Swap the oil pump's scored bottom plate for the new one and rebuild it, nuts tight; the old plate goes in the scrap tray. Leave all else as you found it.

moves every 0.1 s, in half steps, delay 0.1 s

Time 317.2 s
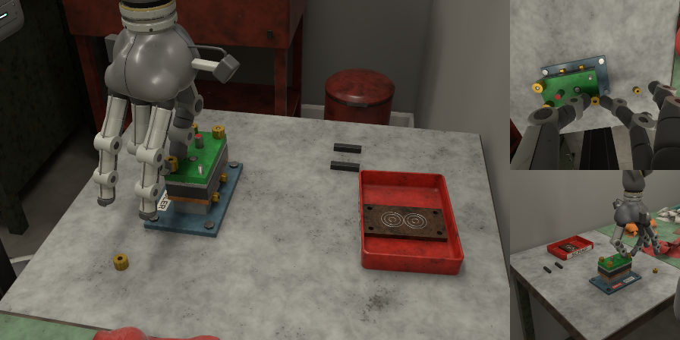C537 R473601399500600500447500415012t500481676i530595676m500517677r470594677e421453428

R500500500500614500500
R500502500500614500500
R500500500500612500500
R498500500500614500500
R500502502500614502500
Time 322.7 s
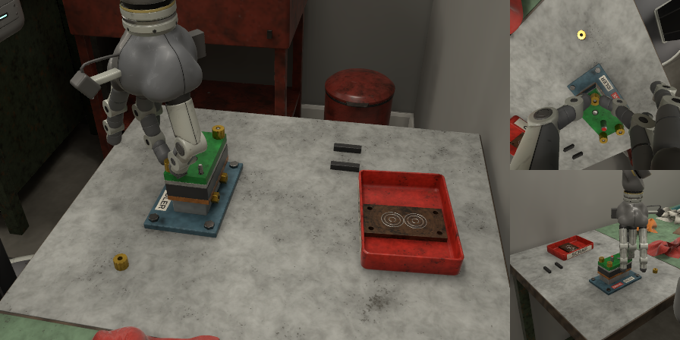C537 R473601399500600500437500578011t500481675i530598675m500516677r470595676e430459449

hold
hold
R500496500
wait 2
R500496502t500506498m500491497
R500494502500494500500t500501500m500498500e497498507
R498492502500464500500t500499500m500501500e494494499
R498492500500430500500t500498500m500502500
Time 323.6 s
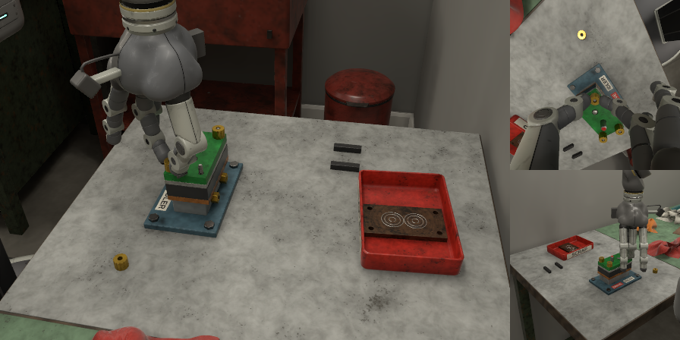C537 R473601399500600500435500576013t500481676i530598675m500517678r470595676e430459450

R498496500500412500500t500497499m500503499
R500498498500400500500
R500500500500390500500i500502499m500501500r500502499
R500498500500386500500t500498500i500514492m500501500r500515492
R500498498500386500500i500516490m500502501r500517491
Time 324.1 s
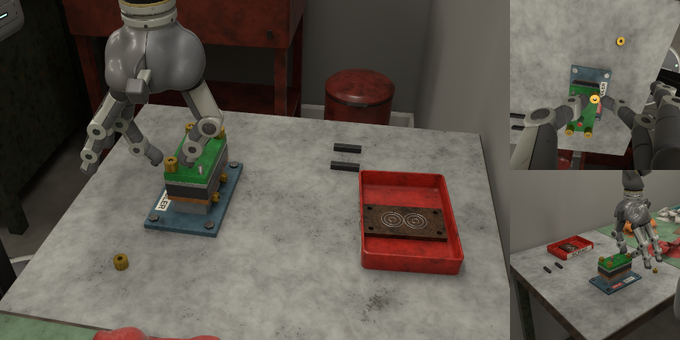C537 R473600399500600500400500499019t500478675i530598675m500520677r470595676e425456441

R500500498500388500500t500499501i500515490r500516490
R500500500500388500500i500513490r500515489
R500500500502386500500i500511491r500512491
R500500500502386500500r500509493
R502500500500388500500i500505496
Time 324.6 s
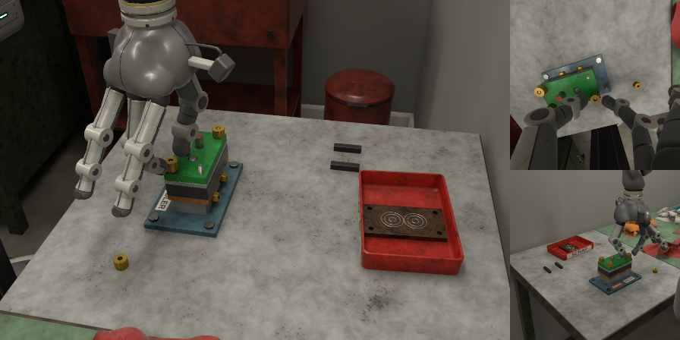C537 R473600399500600500457500410022t500476676i530620661m500521678r470621660e421453432

R500498500500388500500
R500498500500386500500r500501499
R500502500500386500500
R500506500500388500500r500502498
R500506500500388502500
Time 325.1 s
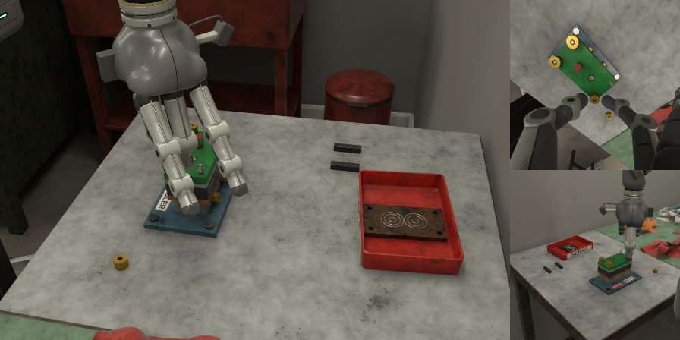C537 R474600399500600500561500421022t500476676i530625657m500521678r470623659e418453424

R500504500500388502500
R500502500500388500500t500505500m500496500r500502498
R498500500500390500500
R498498500500406500500t500505500m500495500
R500498500502448500500t500503499i500499501m500497499r500502498
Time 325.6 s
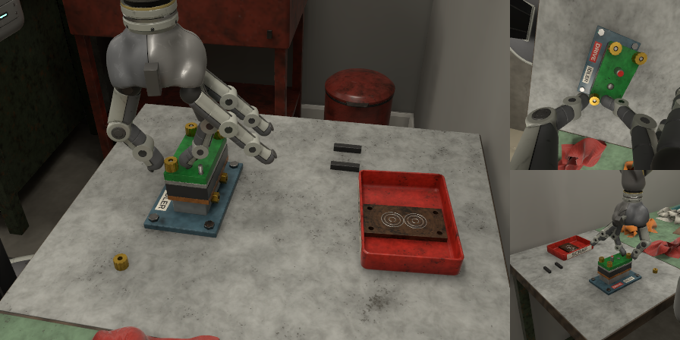C537 R473601399500600499598500518017t500479676i530625657m500519678r470622659e416453416

R502500500502500500500t500506497i500496504m500490496r500499501
R502500500500556500500t500511495i500493506m500484493r500495504
R502500500500596500500i500491507r500492506
R500500500500610500500t500511496i500490507m500484494r500491507
R500498498500614500500i500494505r500492506
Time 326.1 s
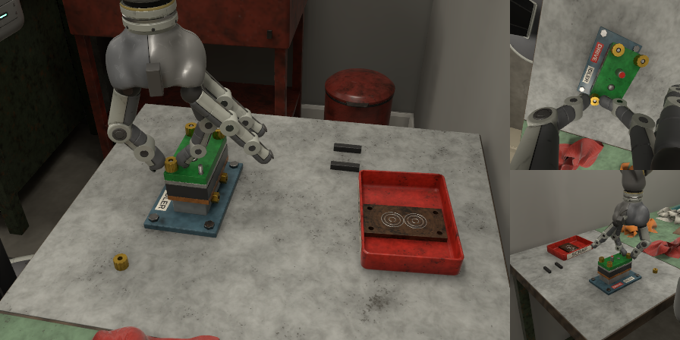C537 R473601399500600500600500501012t500481675i530616664m500516677r470617664e416453417

R500498498500614500500i500498501r500492505
R500498500500614500500r500495503
R500500498500614500500i500499501r500496502
R498500498500614500500i500494503r500494503
R498498500498612500500
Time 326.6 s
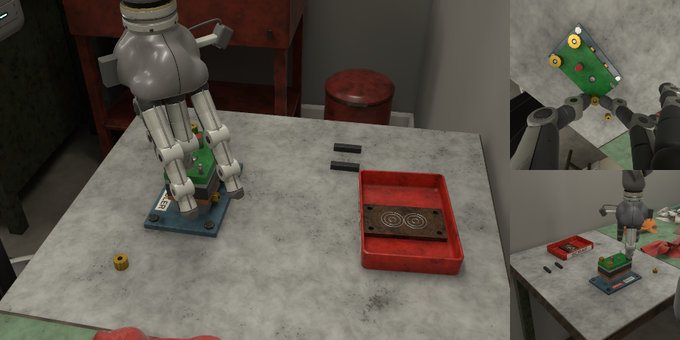C537 R474601399500600500545500411012t500481675i530609670m500516677r470606671e420453425

R498498500498612500500i500497502r500494503
R498500500500614500500i500495502r500494503
R498500500500614500500
R498498500500612500500i500497501r500496502
R498498502500612500500i500496502r500497501e511506528
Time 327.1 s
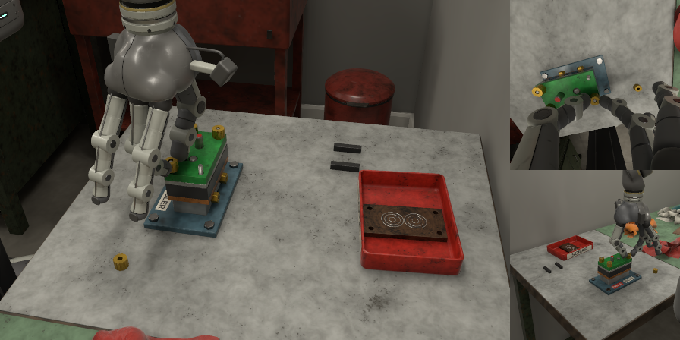C537 R474601398500600500432500427012t500481675i530599675m500517677r470597675e424455436

R498500502500614500500
R498500502500614500500
R498498502500612500500
R498498502500612500500
R500500502500614500500
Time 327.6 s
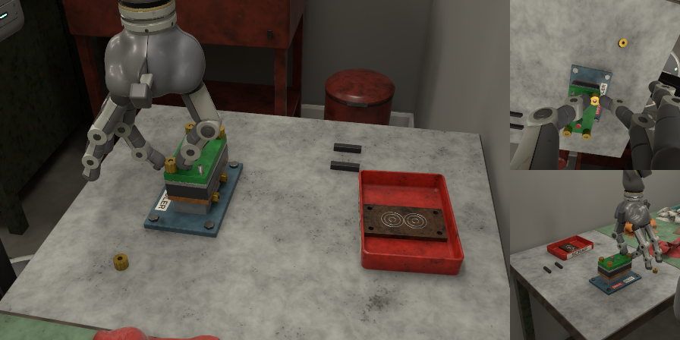C537 R473601398500600500401500517012t500481675i530596676m500517678r470594676e427457443

R500500502500602500500t500508497m500489496
R501498504500558500500t500502499m500497499
R500496502500506502500t500499500m500501500
R500494502500448500500t500498500m500502500
R500494500500402500500t500497500m500503500
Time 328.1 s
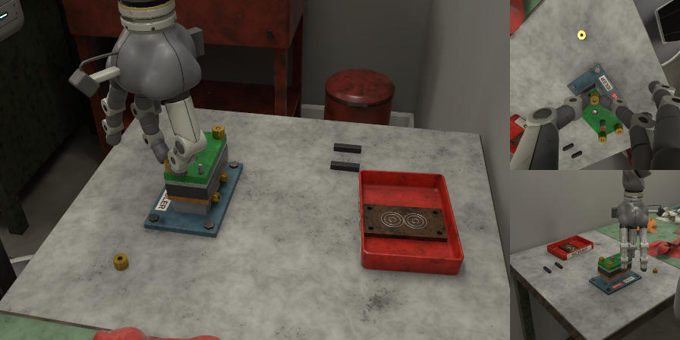C537 R473601399500600500434500575015t500479676i530595676m500517678r470595676e430460452

R500496498500386500500
R502498498500384500500i500512493m500503500r500512494
R500500500500386500500i500517491r500520489
R500500500500388500500i500520488r500520488
R500498500500388500500i500515489r500516489
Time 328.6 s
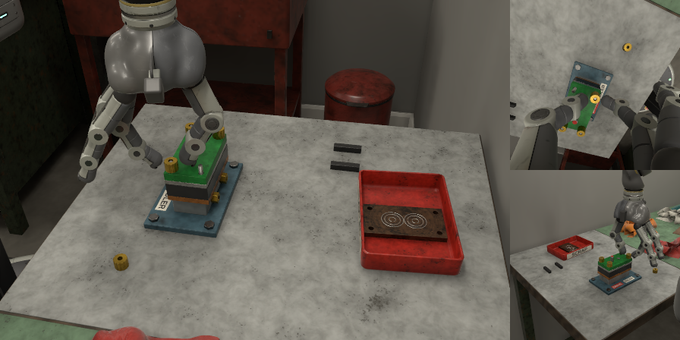C537 R473600399500600500402500481021t500476676i530606671m500521678r470605671e425455441

R500498500500386500500i500511491r500511491
R500500500500386500500i500509492r500507494
R500500498502388500500i500509492r500504496
R500500498502386500500i500505496r500503498
R500500500500386500500i500504496
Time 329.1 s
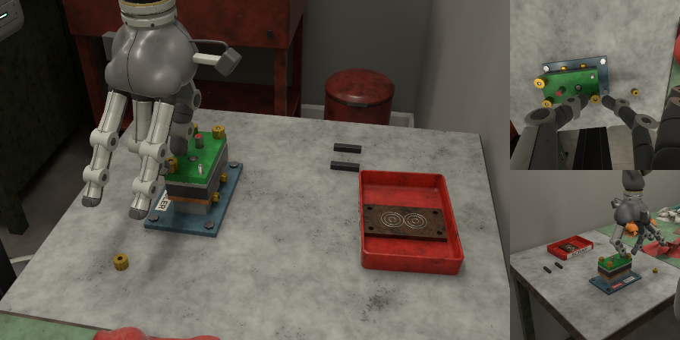C537 R473600399500600500473500404022t500476676i530621660m500522678r470623658e421453431

R500500502500388500500i500502498
R500500502500388500500
R500504498500386500500
R500506498500386500500
R500504500500388500500
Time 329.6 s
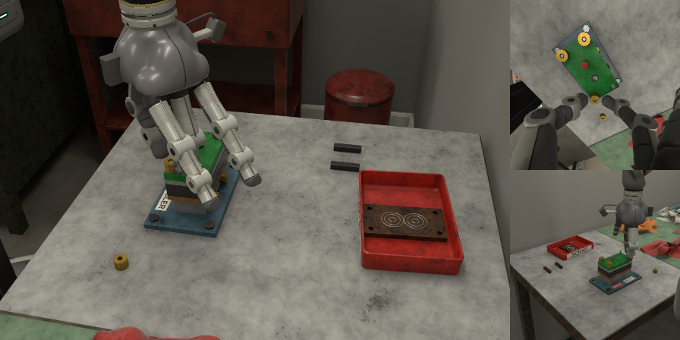C537 R473600399500600500574500433022t500476676i530625656m500522678r470625657e418453423

R500502500500388500500t500505500m500496500
R500500500500388500500
R500500500500398500500m500496500
R500500500500440500500t500502499i500499501m500498499
Rt500505498i500495505m500493497r500497503
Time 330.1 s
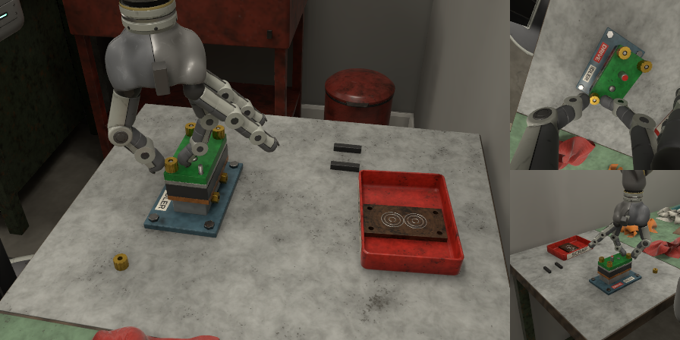C537 R473601399500600500594500533015t500480676i530625656m500518678r470625657e416453415

Rt500509496i500493506m500487494r500493506
Rt500510496i500493506m500485494r500492506
Rt500511496i500492506r500492506
R500498500500500500500i500492506m500486495r500492506
R500498500500510500500t500512496i500492506m500484494r500492505
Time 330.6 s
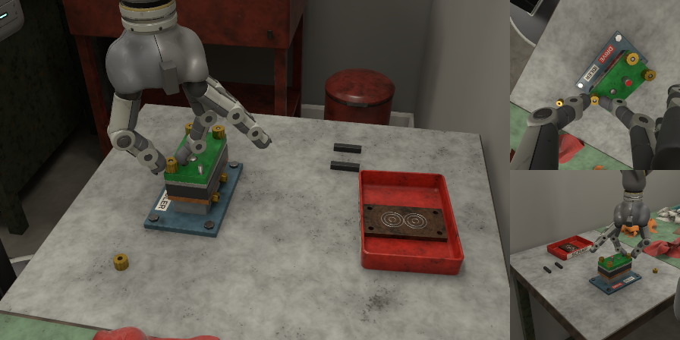C537 R473601399500600500592500540011t500481675i530617664m500516677r470616664e415453415

R500498500500554500500t500513495i500492505m500482493r500492505
R500498500500596500500i500492505m500481492r500492505
R502500500500612500500t500513495r500492505
R500500500500614500500i500494503r500492505
R500498500500614500500r500493503
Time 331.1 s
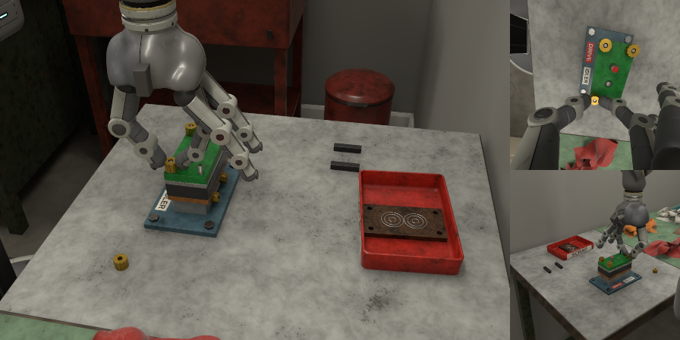C537 R473601399500600500598500479011t500482675i530605672m500516677r470604672e417453419

R500500500500614500500i500495502
R500500500500614500500i500495502r500497501
R500498500500612500500i500495502r500497501
R500500500500612500500
R500500500500614500500
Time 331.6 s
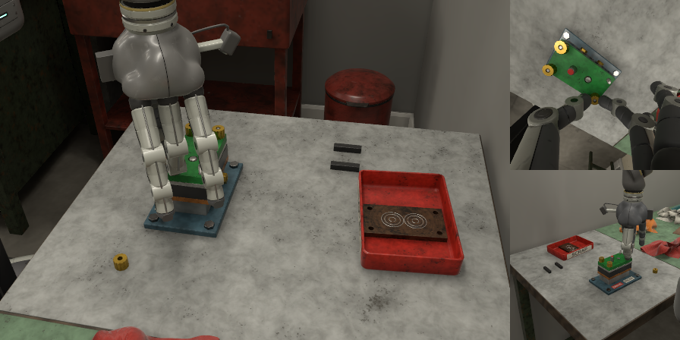C537 R473601399500600500525500403010t500482675i530597675m500516677r470596675e420453427

R498498500500614500500
R498500500500614500500
R500500500500612500500
R500498502498612500500
R498500502498614500500
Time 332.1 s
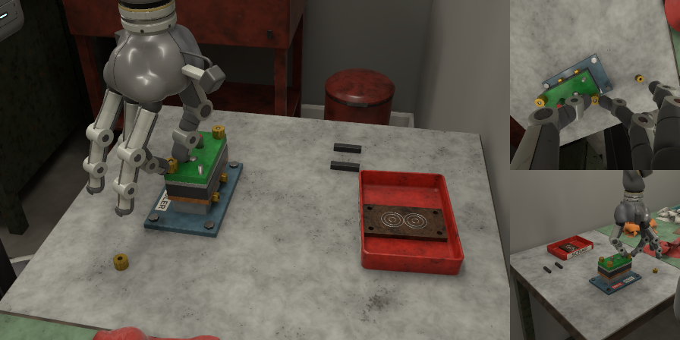C537 R473601399500600501425501434010t500482675i530595676m500516677r470595676e424455436

R498500502500614500500
R500500500500612500500
R500500500500612500500
R500498502500614500500e517518541
R500498502500602500500t500509497m500486495
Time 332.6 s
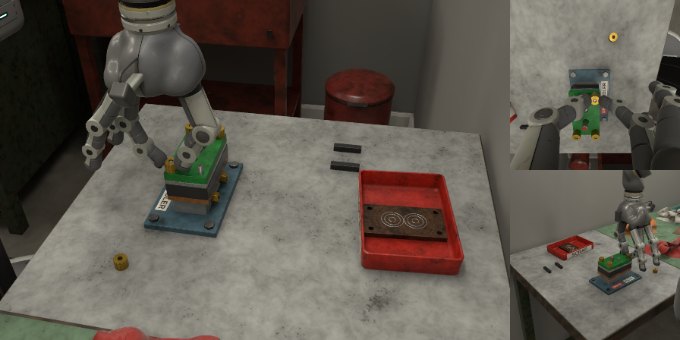C537 R473601399500600500408500538010t500482675i530595676m500516677r470595676e429459448

R500498502500558500500t500503499m500496499
R500498502500506500500t500499500m500501500e503506514
R500496500500448500500t500498500m500502500
R500494500500404500500t500497500m500503500
R498494498500386500500
